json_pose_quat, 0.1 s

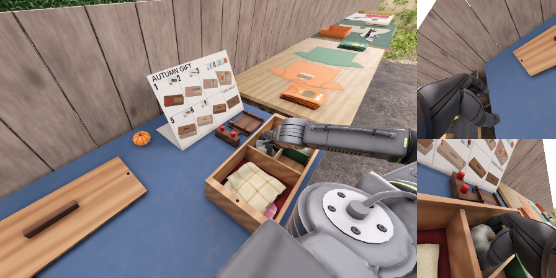R 312 -497 40, 3 -2 -100, 75 -66 4, 61, tips 13 3 105, 20 77 106, 5 76 105, -8 36 47, -18 35 43. L 281 457 192, 0 0 -100, -92 -40 0, 44, tips 13 -11 105, 17 -67 105, 3 -68 105, -11 -68 102, -24 -70 92. Base. Head -40 43. Camera 114 -54 505, 56 -47 -68, -64 -76 0
{"right": {"position": [0.312, -0.497, 0.040], "rotation": [0.017, 0.912, 0.410, 0.007], "gripper": 0.061, "thumb": [0.013, 0.003, 0.105], "index": [0.020, 0.077, 0.106], "middle": [0.005, 0.076, 0.105], "ring": [-0.008, 0.036, 0.047], "little": [-0.018, 0.035, 0.043]}, "left": {"position": [0.281, 0.457, 0.192], "rotation": [0.001, -0.835, 0.550, 0.001], "gripper": 0.044, "thumb": [0.013, -0.011, 0.105], "index": [0.017, -0.067, 0.105], "middle": [0.003, -0.068, 0.105], "ring": [-0.011, -0.068, 0.102], "little": [-0.024, -0.070, 0.092]}, "base": [0.000, 0.000, 0.000], "head": [-0.701, 0.749]}

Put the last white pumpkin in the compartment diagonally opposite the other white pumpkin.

{"right": {"position": [0.312, -0.497, 0.037], "gripper": 0.047, "thumb": [0.013, 0.018, 0.105], "index": [0.019, 0.069, 0.106], "middle": [0.005, 0.070, 0.104], "little": [-0.018, 0.034, 0.043]}, "left": {"position": [0.281, 0.458, 0.192], "rotation": [0.000, -0.835, 0.550, 0.001], "gripper": 0.045}}
